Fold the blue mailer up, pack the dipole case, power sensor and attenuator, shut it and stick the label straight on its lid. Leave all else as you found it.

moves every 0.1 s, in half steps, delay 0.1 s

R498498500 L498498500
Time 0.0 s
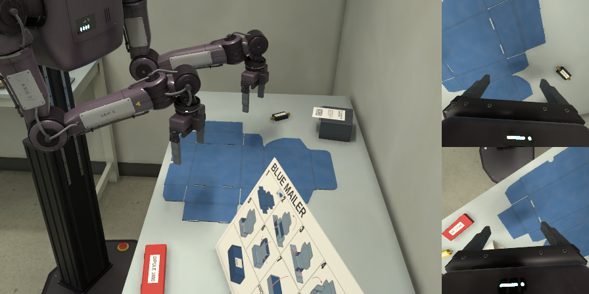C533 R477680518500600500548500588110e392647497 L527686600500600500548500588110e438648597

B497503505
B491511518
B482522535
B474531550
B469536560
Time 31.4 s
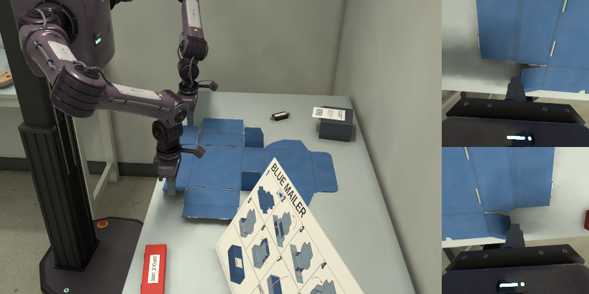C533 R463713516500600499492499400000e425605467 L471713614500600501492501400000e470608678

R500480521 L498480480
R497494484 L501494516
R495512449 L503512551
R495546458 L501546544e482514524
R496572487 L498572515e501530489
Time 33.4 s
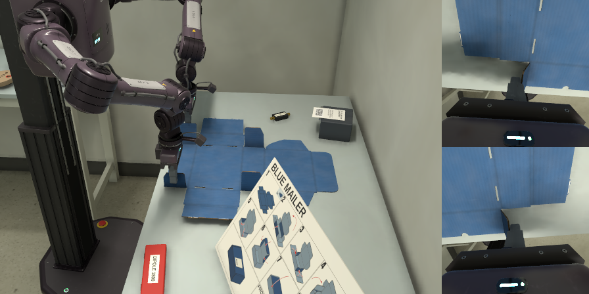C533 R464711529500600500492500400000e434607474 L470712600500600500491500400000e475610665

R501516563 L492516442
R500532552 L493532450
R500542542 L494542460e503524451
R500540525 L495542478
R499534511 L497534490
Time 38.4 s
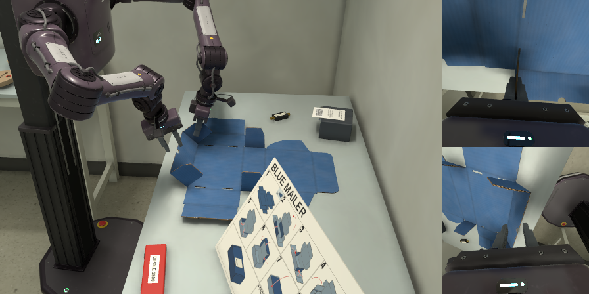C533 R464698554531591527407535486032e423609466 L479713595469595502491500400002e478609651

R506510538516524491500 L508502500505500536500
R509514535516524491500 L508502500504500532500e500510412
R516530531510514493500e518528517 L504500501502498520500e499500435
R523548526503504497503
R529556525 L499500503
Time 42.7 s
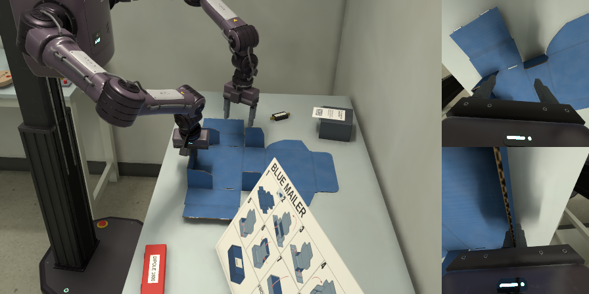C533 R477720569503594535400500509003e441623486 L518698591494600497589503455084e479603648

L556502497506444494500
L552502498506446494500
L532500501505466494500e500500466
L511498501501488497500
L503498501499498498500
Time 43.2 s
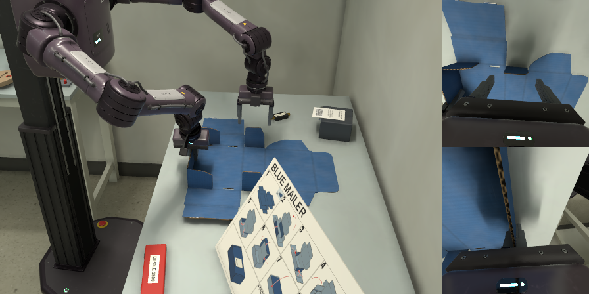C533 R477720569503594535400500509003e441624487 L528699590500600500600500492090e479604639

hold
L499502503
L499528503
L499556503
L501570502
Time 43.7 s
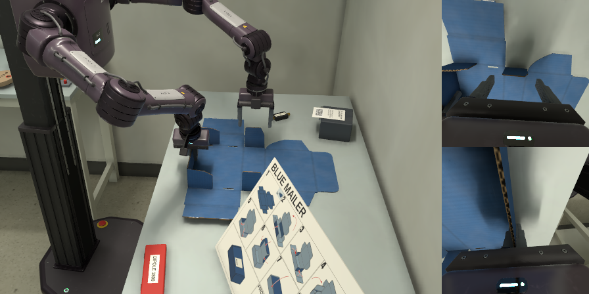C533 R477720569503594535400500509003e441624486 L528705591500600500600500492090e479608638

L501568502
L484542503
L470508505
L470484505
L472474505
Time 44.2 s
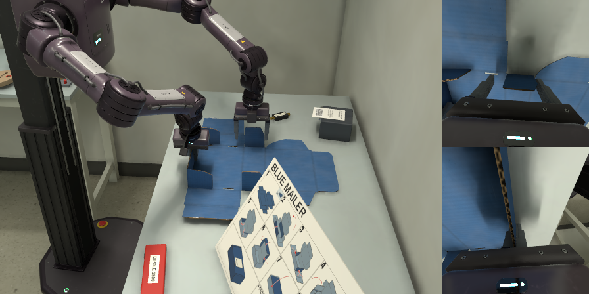C533 R477720569503594535400500509003e441624486 L525713591501600500600499492091e478612640

L468472504
L461476504
L458480505
L454484506
L452490507e499490517
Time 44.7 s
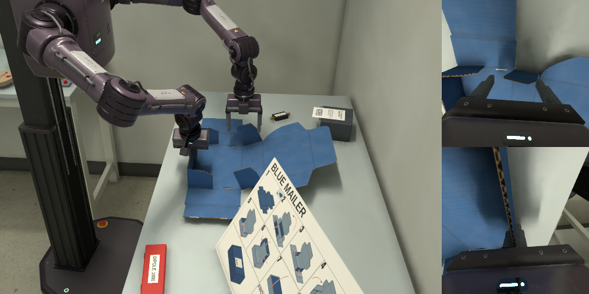C533 R476720569502594535400499507003e441623487 L517706592503600499600497492091e478608650

L451494505
L453500504
L456504505
L458508507
L460510506
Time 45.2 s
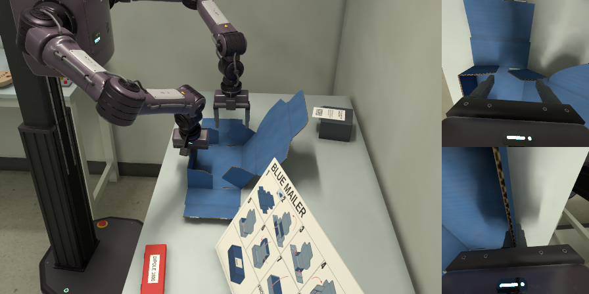C533 R476720569502594535400499507003e441623487 L507703592503600499600497492090e478607655

L460512506500500508500
L462514506501500510500
L463516507502500512500
L464518507502500514500
L476518505500500508500
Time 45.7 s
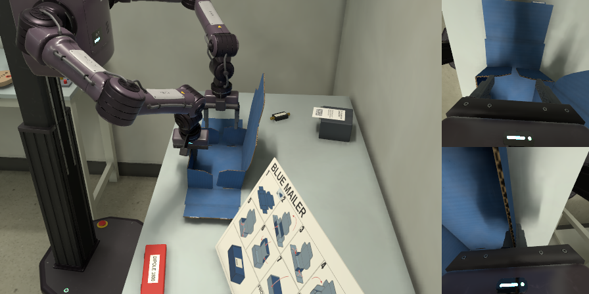C533 R476720569502594535400500508003e441623487 L498705593498600500600502492090e477608657

L490516503499500503500
L497516503500500500500
L497516503499500498500
L497516503
R500518500499502498500 L497516503501500502500
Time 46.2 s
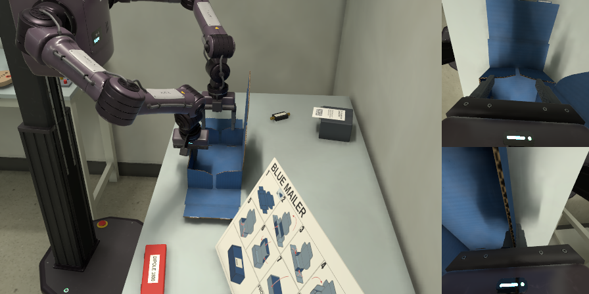C533 R476720569502594535400499508003e441623487 L497706593501600499600499492089e477609658

hold
hold
R500500500500500500500
hold
hold
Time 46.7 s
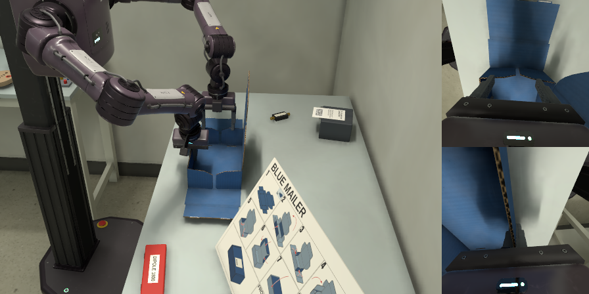C533 R476720569502594535400499507003e441623487 L497706593500600500600500492089e477609658

hold
R501500502500500500533
hold
hold
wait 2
R500500500
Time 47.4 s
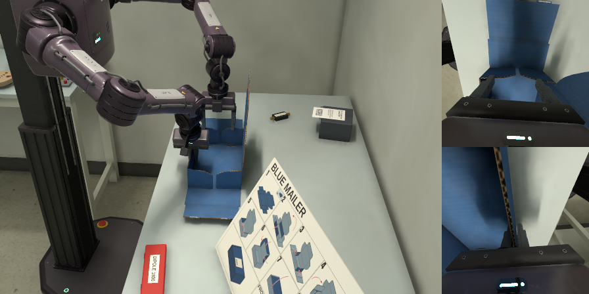C533 R476720569502594535400499507023e441623487 L497706593501600500600499492089e477609658

hold
hold
R499488496499502498500
R498450480
R499416465499498498500
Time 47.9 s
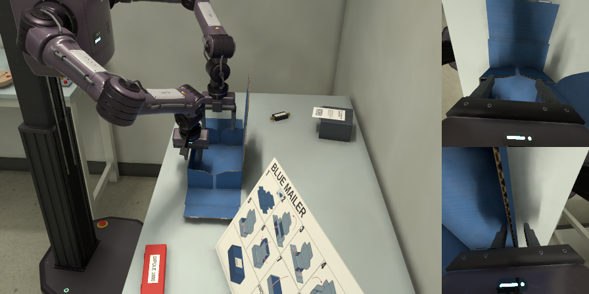C533 R476718568503594534400500508036e440621484 L497706593501600500600499492089e477609658

R500404454497492499500
R507416448492484496496
R516450438484464488500e497446482
R524480430477448480493
R531494425474444479500
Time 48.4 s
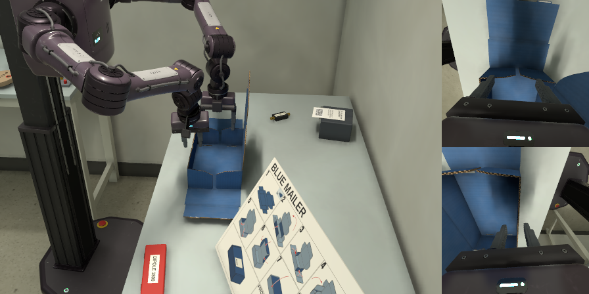C533 R479698553504596527401508487036e437607476 L497706593500600500600500492089e477609658

R532498423474442479495
R532498423474442477500
R532496423474444477497
R533496425472444477500
R535496424472442477497e484474484
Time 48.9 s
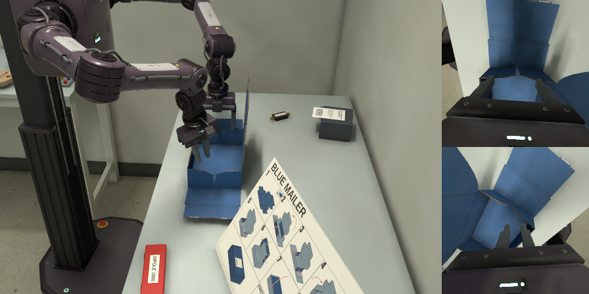C533 R488697532516598508426517434022e433600473 L497706593501600500600499492089e477609658

R536496426474442479500
R534494427474442479496
R532498427474442477500
R529502426476448478500
R522512416483460484500
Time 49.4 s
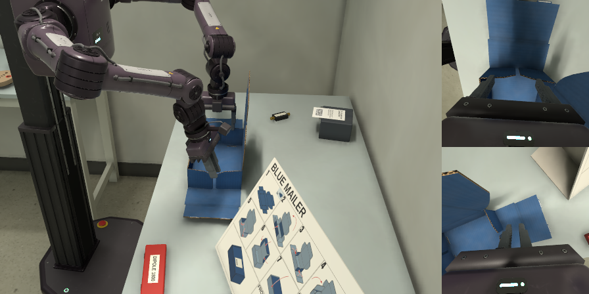C533 R497696511535594498476507403015e423597466 L497706593501600500600499492089e477609658

R514526405488472489500
R504542398494486494500
R497544409
R495526449
hold
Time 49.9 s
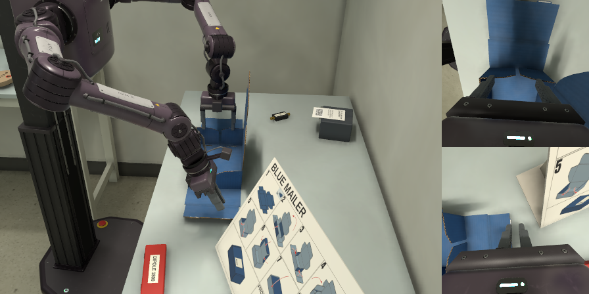C533 R499705485542591497493500400015e413600461 L497706593500600500600500492089e477609658

hold
hold
R501498502
hold
R503498501
R503498503
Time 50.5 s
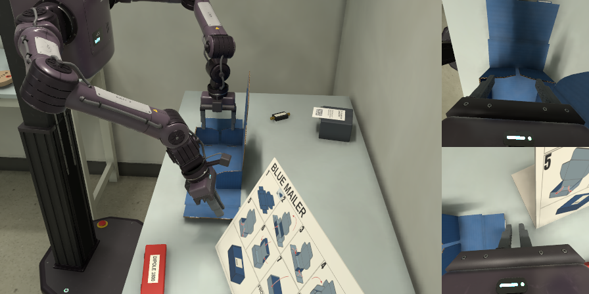C533 R499705485542591497493500400015e413600461 L497706593500600500600500492089e477609658

hold
hold
R499530504
R500562506
R500574506
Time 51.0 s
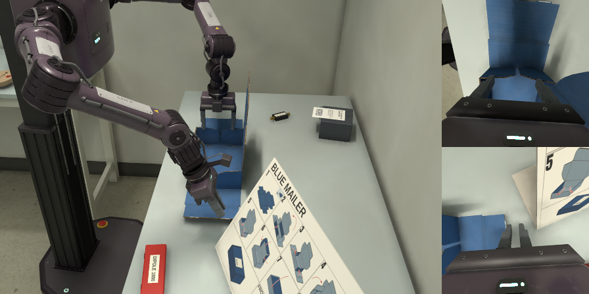C533 R500710486542591497493500400015e416603462 L497706593500600500600500492089e477609658

R500562508
R500520521
R502474533500498500521
R502450535504498499500
R502452541510494499540
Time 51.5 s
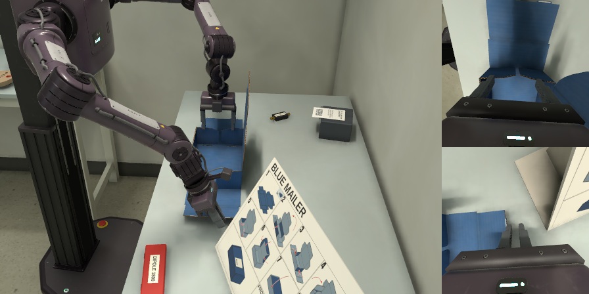C533 R500716489542591497493500400014e418604463 L497706593500600500600500492089e477609658

R505466549521490500500
R507478555529486499540
R506480565531484499536
R508472567527486498500
R506470567518490498500
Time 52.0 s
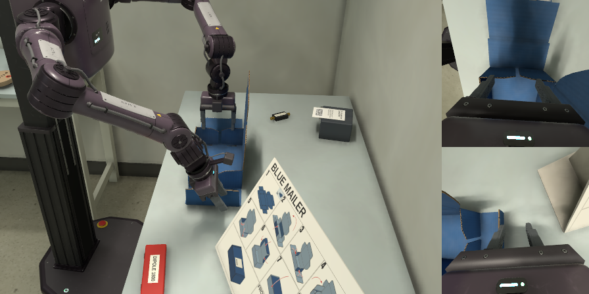C533 R502707503543588521503522403058e415603462 L497706593500600500600500492089e477609658

R504474568
R504482568504498499500
R504492568
R504500568e538502520
R504506568
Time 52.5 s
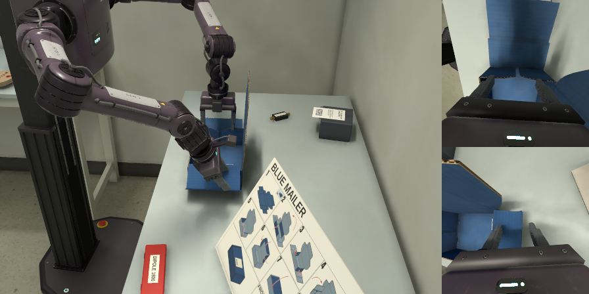C533 R503702521543586529507529404058e422604465 L497706593500600500600500492089e477609658

R498510561
R492514555498500501497
R490514549
R494512542
R497508524
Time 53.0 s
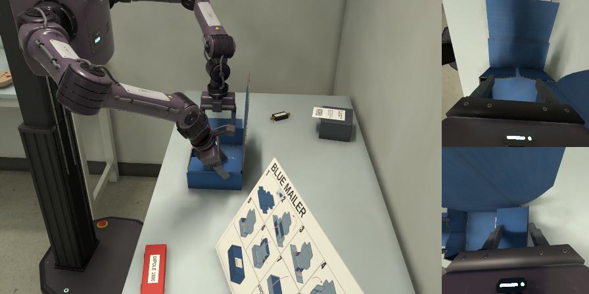C533 R503705536543586528506528404056e429607470 L497706593500600500600500492089e477609658

R499504509
R499500503
hold
hold
hold
R501508502494502502497
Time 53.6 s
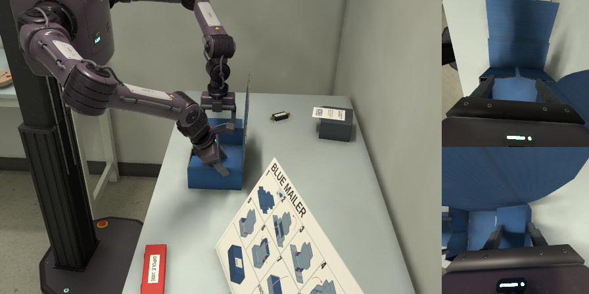C533 R503706538543586528506528404056e429607470 L497706593500600500600500492089e477609658

R503514501486506502500
R504518501482508502494
R504520501482508502489
R504520499482508502500
R503520503485506500490
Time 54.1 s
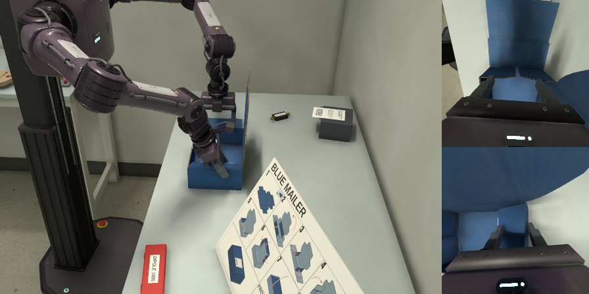C533 R503709537543590512500514401046e436608476 L497706593500600500600500492089e477609658

R503522501488506502500
R500522506488506502495
R501524504490504501500
R499522504494504502493e517508520
R498520501496502501500
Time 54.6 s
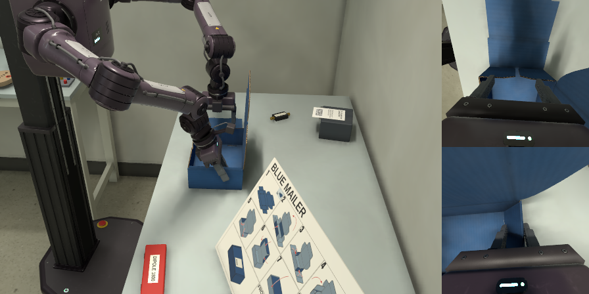C533 R504714535543590498494501400029e442610482 L497706593501600500600499492089e477609658

R497516499500500500490
R498516492503500501490
R496514489501500502490
R497514484498500501490
R497510482500500500493
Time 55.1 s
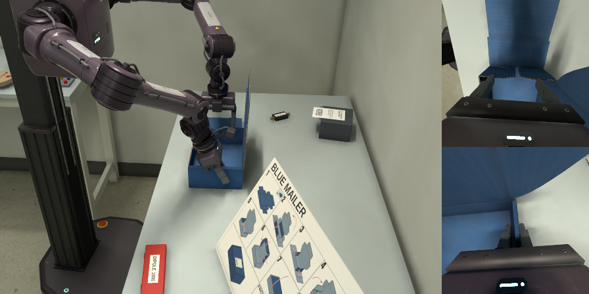C533 R504717534543590498494500400013e441611482 L497706593500600500600500492090e477609658

R497510484501500502494
R496508487499502503495
R496508487499502503495
hold
hold
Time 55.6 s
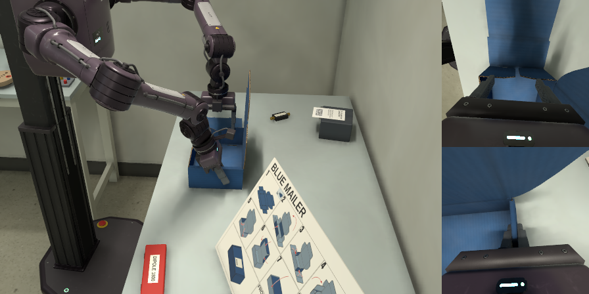C533 R504717533543590498494500400008e441611481 L497706593500600499600500492090e477609658

R496512489501500502508
R496518489
R496522487
R496528487
R496528487499502503508
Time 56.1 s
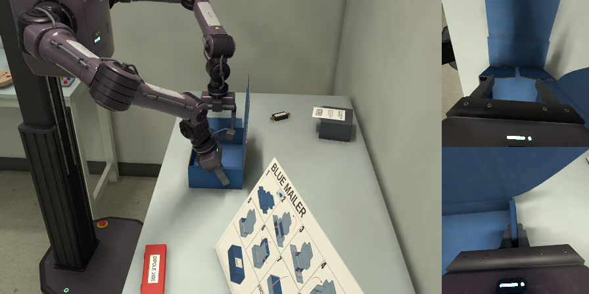C533 R504718533543590498494501400010e441612481 L497706593500600499600499492090e477609658

R496528487
R498526488
R498530488
R498532488
R500534487
